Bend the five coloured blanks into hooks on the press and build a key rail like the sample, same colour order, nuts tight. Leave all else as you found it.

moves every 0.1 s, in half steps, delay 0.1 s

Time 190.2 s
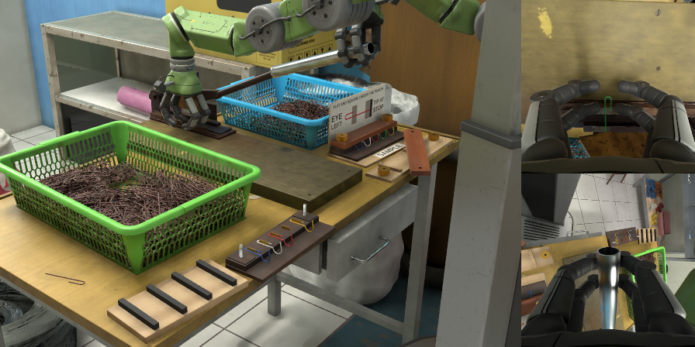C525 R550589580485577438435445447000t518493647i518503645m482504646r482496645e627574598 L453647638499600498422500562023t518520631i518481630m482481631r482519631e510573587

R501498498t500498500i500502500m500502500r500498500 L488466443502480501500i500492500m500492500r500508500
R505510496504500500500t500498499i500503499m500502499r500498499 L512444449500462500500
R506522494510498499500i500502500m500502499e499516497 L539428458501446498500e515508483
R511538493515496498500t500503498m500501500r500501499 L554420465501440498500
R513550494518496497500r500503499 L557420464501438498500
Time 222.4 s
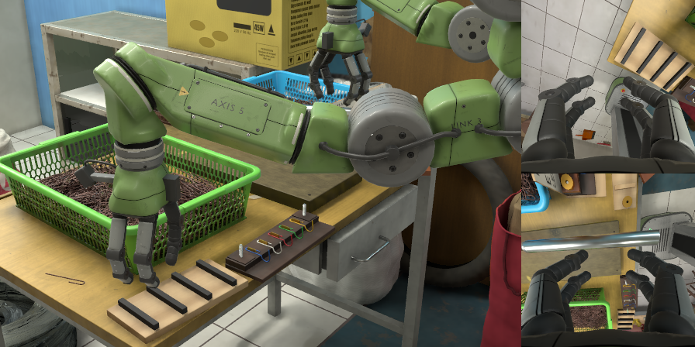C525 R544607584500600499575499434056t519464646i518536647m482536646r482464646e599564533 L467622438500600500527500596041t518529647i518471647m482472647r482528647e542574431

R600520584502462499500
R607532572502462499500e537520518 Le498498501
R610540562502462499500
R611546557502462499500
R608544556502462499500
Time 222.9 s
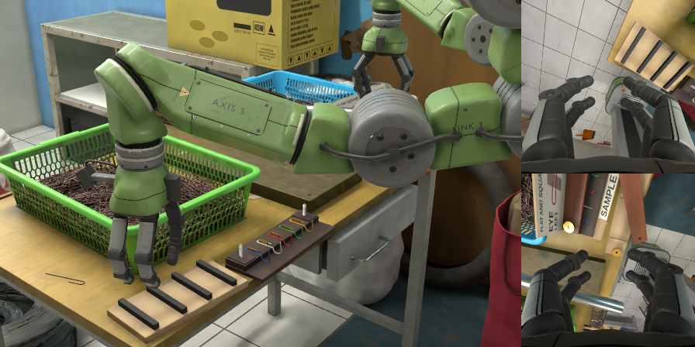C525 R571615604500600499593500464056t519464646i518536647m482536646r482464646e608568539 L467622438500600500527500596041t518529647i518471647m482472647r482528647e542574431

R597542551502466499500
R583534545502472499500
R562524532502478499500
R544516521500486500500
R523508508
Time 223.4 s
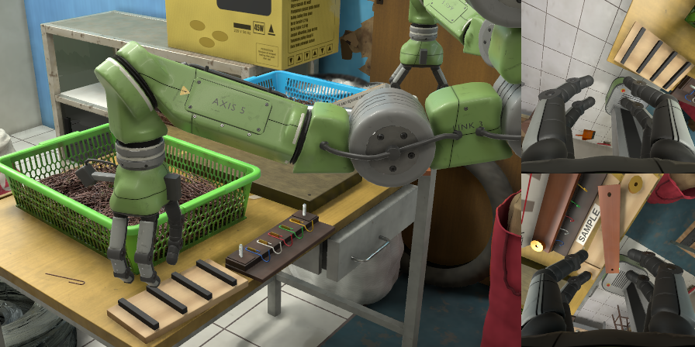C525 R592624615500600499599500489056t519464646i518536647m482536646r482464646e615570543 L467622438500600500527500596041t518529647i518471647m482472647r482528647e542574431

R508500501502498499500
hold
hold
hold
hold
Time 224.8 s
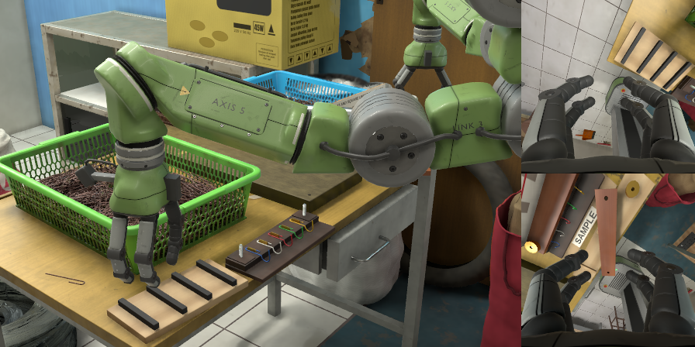C525 R594625616501600500600499490056t519464646i518536647m482536646r482464646e616570543 L467622438500600500527500596041t518529647i518471647m482472647r482528647e542574431

R499568496509500499500
R499580496509500499500
R500582497509500499500
R500570497
R502554499
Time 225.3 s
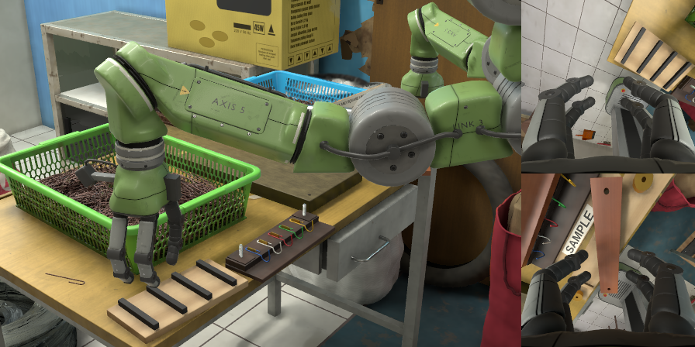C525 R593643616502600506600499490056t519464646i518536647m482536646r482464646e617579539 L467622438500600500527500596041t518529647i518471647m482472647r482528647e542573431

R502536499
R502526499501500502500
hold
R502504499
hold
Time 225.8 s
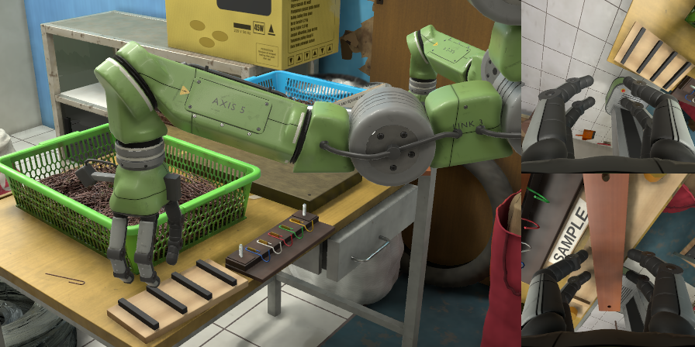C525 R593652616502600507600499490056t519464646i518536647m482536646r482464646e617583538 L467622438500600500527500596041t518529647i518471647m482472647r482528647e542573431

hold
Rt500502500i500497500m500497500r500503500
Rt500508500i500492500m500492500r500508500
Rt500512500i500488500m500488500r500512500
Rt500502500i500498500m500499500r500501500
Rt500506499i500490498m500491498r500509498
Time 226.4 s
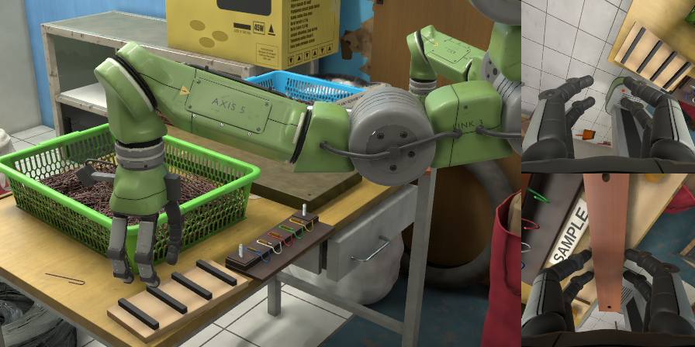C525 R593652616501600508600499490043t519471646i518530647m482530646r482470646e617583538 L467622438500600500527500596041t518529647i518471647m482472647r482528647e542573431

Rt500514496i500478493m500479494r500521494
Rt500523492i500467487m500468488r500533488
Rm500469488r500532488
hold
hold
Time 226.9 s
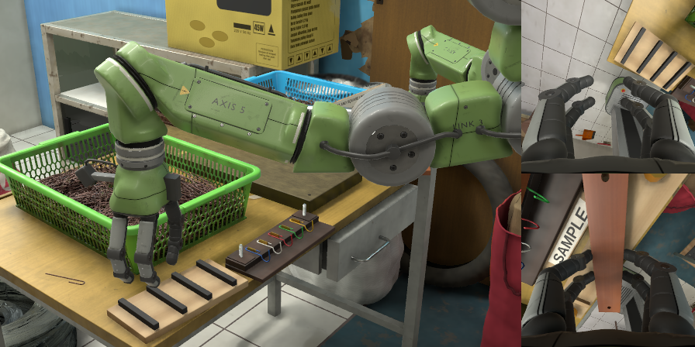C525 R593652616501600508600499490038t519473646i518527646m482527646r482473646e617583538 L467622438500600500527500596041t518529647i518471647m482472647r482528647e542573431

R500482497
R500460497
R500432500
R500410500
R500386500
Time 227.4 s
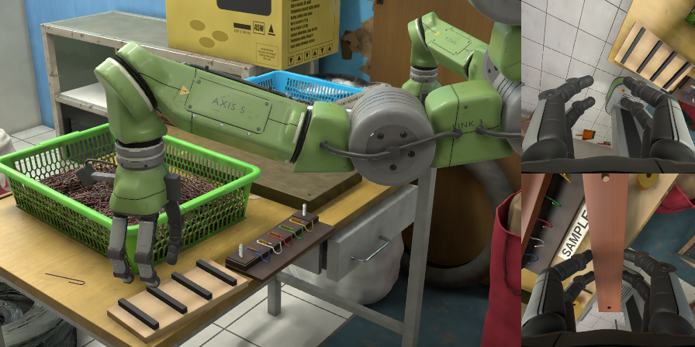C525 R593643616501600508600500490038t519473646i518527646m482527646r482473646e617581537 L467622438500600500527500596041t518529647i518471647m482472647r482528647e542573431

R494374499
R473374500499504498500
R444386500497508500500e470452531
R413406498497510500500
R393430490498512501500
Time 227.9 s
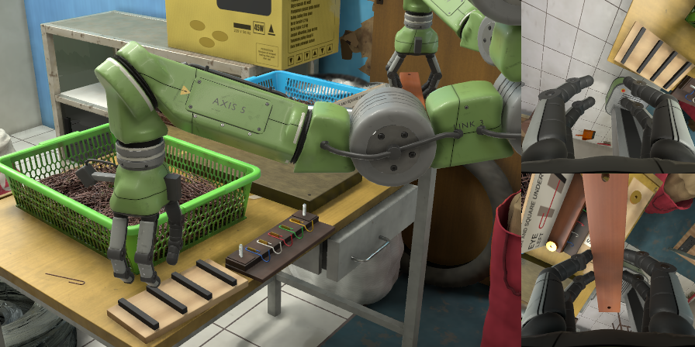C525 R585613616502600508599499487038t519473646i518527646m482527646r482473646e614569541 L467622438500600500527500596041t518529647i518471647m482472647r482528647e542573431

R388454462498514501500
R394472433497516502500
R405486410497516502500
R413494397497514502500
R418498394498514501500
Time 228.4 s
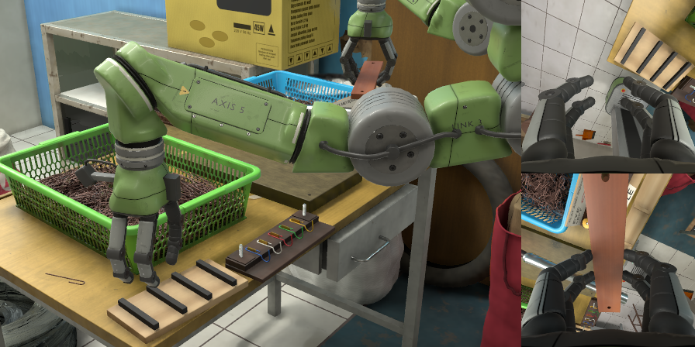C525 R558605601502600506597499474038t519473646i518527646m482527646r482473646e603564541 L467622438500600500527500596041t518529647i518471647m482472647r482528647e542573431

R418498394498514501500
R418500397497514502500
R418500397497514502500
R419502395497514502500
R422504393497514502500
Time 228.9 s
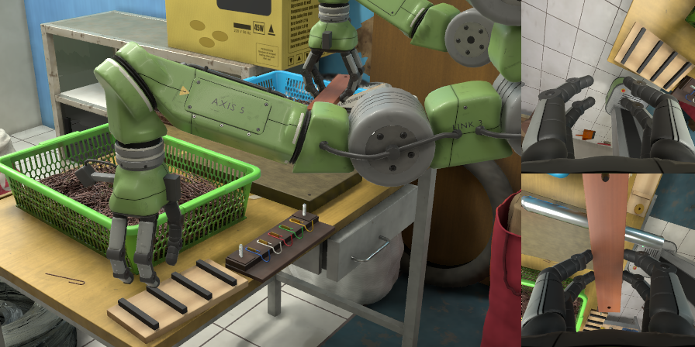C525 R536605574502600504592500462038t519473646i518527646m482527646r482473646e597566531 L467622438500600500527500596041t518529647i518471647m482472647r482528647e542573431

R435516390497514502500e474510467
R447530386497514502500e487512460
R462544383497514502500e496526459 Le498498501
R473554382498514504500
R479560383498514504500
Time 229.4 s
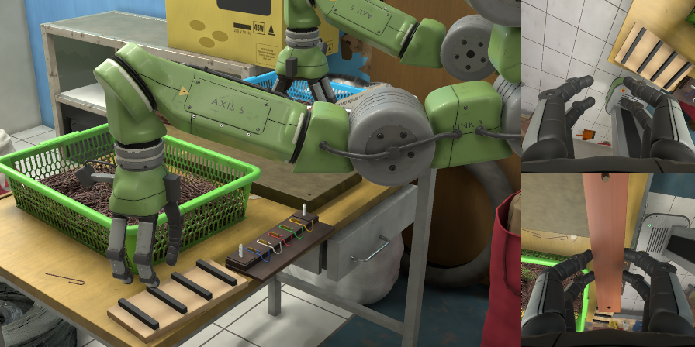C525 R521612545502600502587500450038t519473646i518527646m482527646r482473646e591569522 L467622438500600500527500596041t518529647i518471647m482472647r482528647e542573431

R478558386497514502500
R478562386497514502500
R480566392497512502500
R489572415497508502500
R497576441
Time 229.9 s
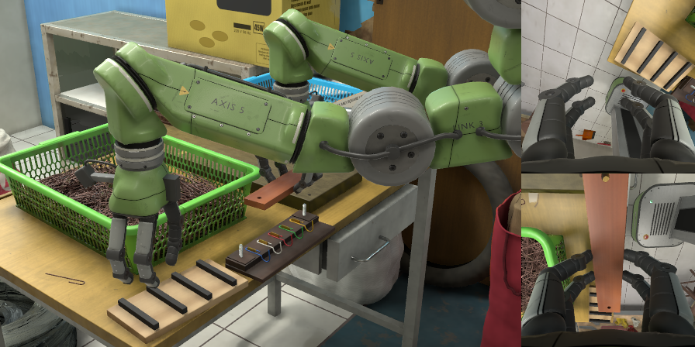C525 R515629515501600501581500441038t519473646i518527646m482527646r482473646e591581512 L467622438500600500527500596041t518529647i518471647m482472647r482528647e542573431

R503564466
R503546483
R503522493
R503508498
hold
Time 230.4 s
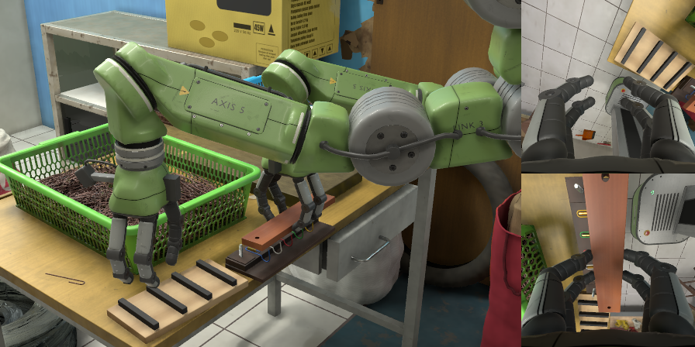C525 R515641508500600500580500440038t519473646i518527646m482527646r482473646e592588509 L467622438500600500527500596041t518529647i518471647m482472647r482528647e542573431

hold
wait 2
R504498502
R505498504
hold
hold
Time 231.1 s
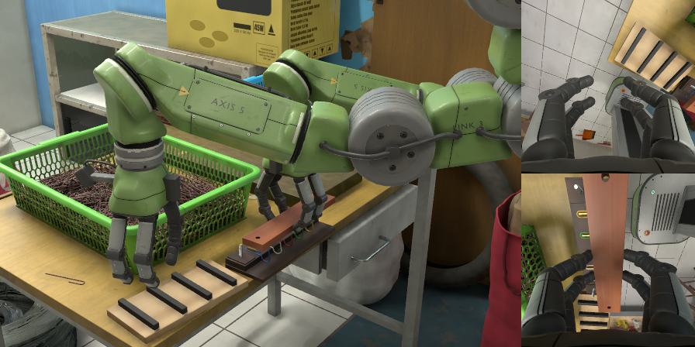C525 R516641509500600500580500440038t519473646i518527646m482527646r482473646e592589509 L467622438500600500527500596041t518529647i518471647m482472647r482528647e542573431

hold
R491500509501500502500e491486501
R480502517502500503500e483486504 Le500494500
R471502525502500503500
R471508525502500503500
R478518521502500503500
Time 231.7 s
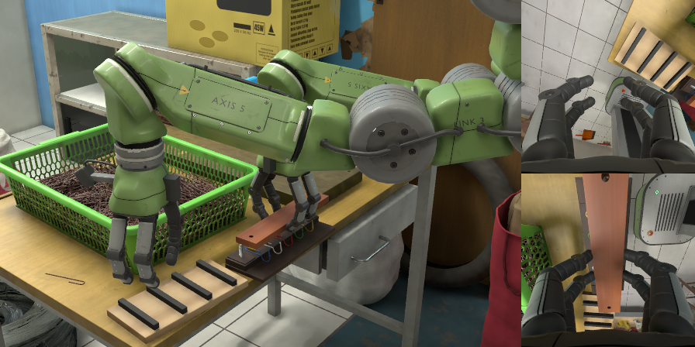C525 R512642512499600501580502440038t519473646i518527646m482527646r482473646e590587510 L467622438500600500527500596041t518529647i518471647m482472647r482528647e543572431

R490532510
R498534504
R501526502
R503520500
R503516500
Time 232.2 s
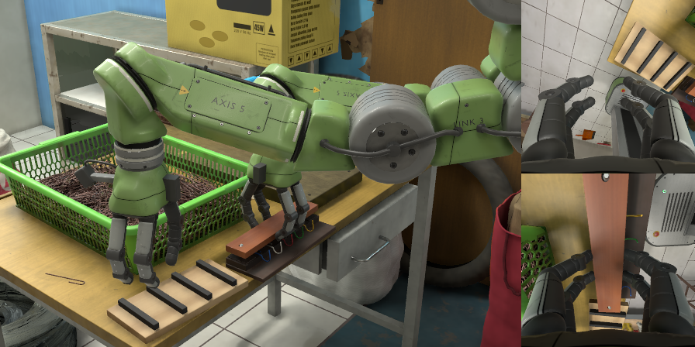C525 R508649514498600502580503440038t519473646i518527646m482527646r482473646e587588511 L467622438500600500527500596041t518529647i518471647m482472647r482528647e543572431

hold
R503502500
hold
hold
R503498500
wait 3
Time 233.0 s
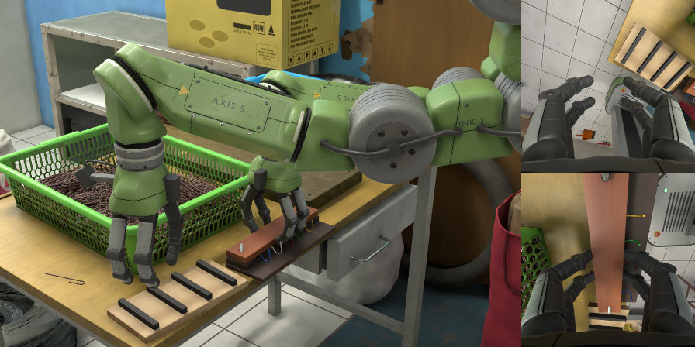C525 R508651514497600502580503440038t519473646i518527646m482527646r482473646e587589511 L467622438500600500527500596041t518529647i518471647m482472647r482528647e542572431

Rt500513496i500480494m500481494r500519494
Rt500502499i500496499m500496499r500503499
Rt500499500i500501500m500501500r500499500
Rt500499500i500501500m500501500r500499500
Rt500499500i500502500m500502500r500499500
Rt500498500i500502500m500502500r500498500
Rt500494500i500506500m500505500r500494500
Ri500505500
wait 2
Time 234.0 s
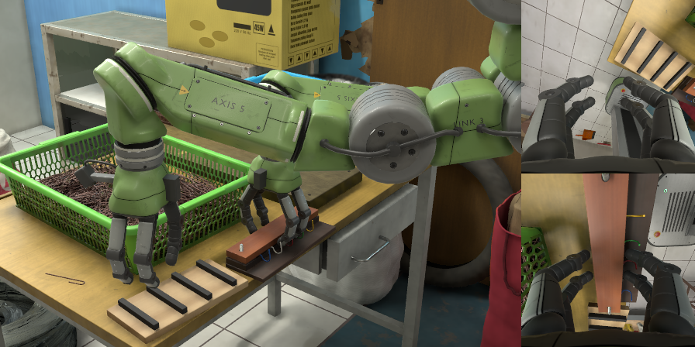C525 R508651514498600502580503440052t519466646i518534646m482533646r482467646e587589511 L467622438500600500527500596041t518529647i518471647m482472647r482528647e543572431

hold
hold
R503486500t500504501i500496501m500496501r500504501
R503470500
R503444500t500504500i500495500m500495500r500505500
R506422505t500505500i500494500m500495500r500505500
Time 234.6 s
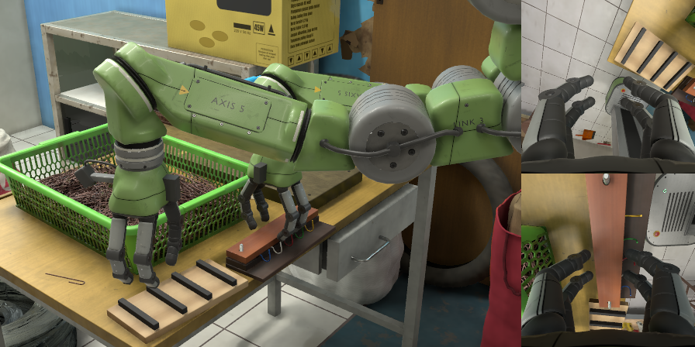C525 R508647514497600502580503440047t519468647i518532647m482531647r482468647e587588511 L467622438500600500527500596041t518529647i518471647m482472647r482528647e543572431

R513406522498498501500t500501500i500498500m500499500r500501500
R522402546498496501500t500507499i500490498m500490498r500510498
R536416575497494500500t500502500i500498500m500498500r500502500
R546436597497492500500t500507499i500490498m500490498r500510498
R550452606496492501500t500500501i500502501m500502501r500499501
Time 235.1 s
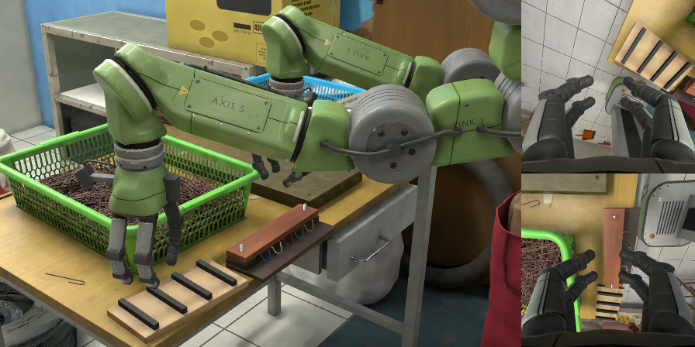C525 R513625525496600500582504443034t519474646i518524646m482524646r482475646e590581514 L467622438500600500527500596041t518529647i518471647m482472647r482528647e543572431

R551454608496492501500
R553454610496490501500r500496501
R553454610497490500500t500499500i500502500
R551454608497490500500
R553456607497492500500
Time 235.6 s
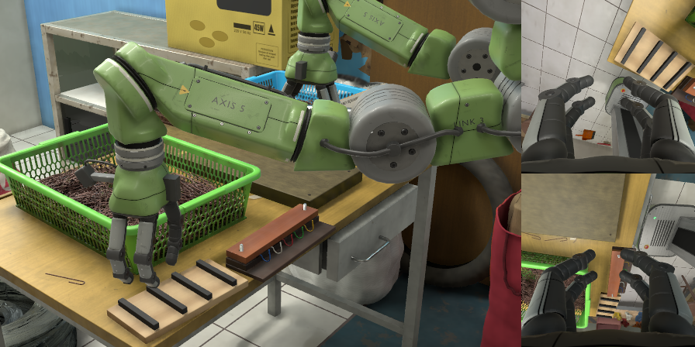C525 R526613553495600496586503449035t519474647i518526647m482525647r482474647e596575523 L467622438500600500527500596041t518529647i518471647m482472647r482528647e542572431

R558460606496492501500
R565468606496490501500
R572478603496490501500
R579490596497492500500
R584498592497492500500
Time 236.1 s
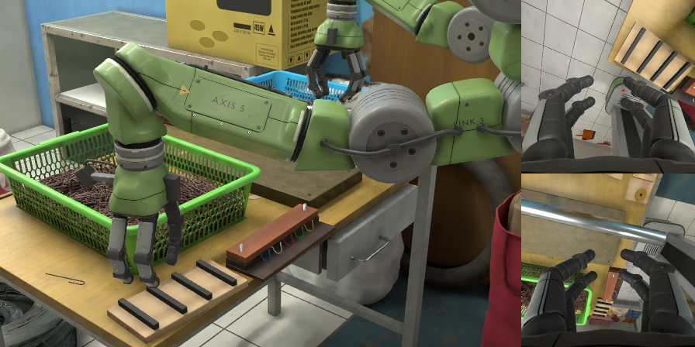C525 R542605580494599491590501457036t519474647i518526647m482526647r482474647e599565534 L467622438500600500527500596041t518529647i518471647m482472647r482528647e543572431

R589504584497490500500
R594526554496490501500
R596550515496490501500
R586576483497490500500
R567588470498492501500
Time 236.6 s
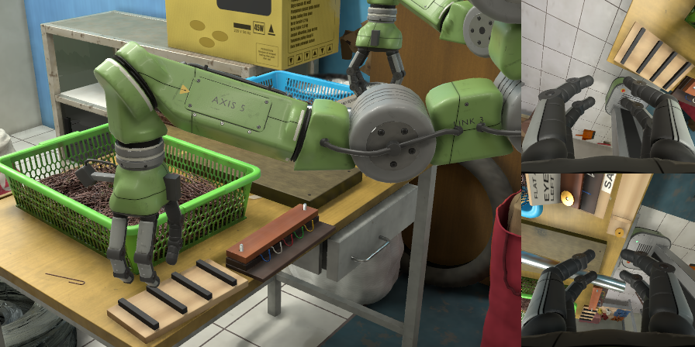C525 R565612594494599486593500464036t519474647i518526647m482526647r482474647e608564539 L467622438500600500527500596041t518529647i518471647m482472647r482528647e543572431

R540592474
R516584489
R503566498
R500546500
R502522499
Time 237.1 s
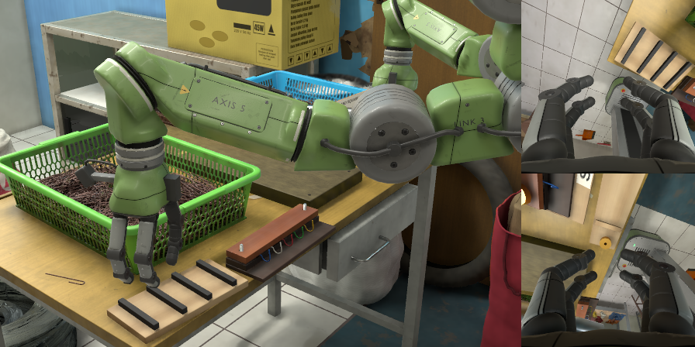C525 R572633590494599485594500467036t519474647i518526647m482526647r482474647e614576532 L467622438500600500527500596041t518529647i518471647m482472647r482528647e542572431

hold
hold
hold
R500500500
hold
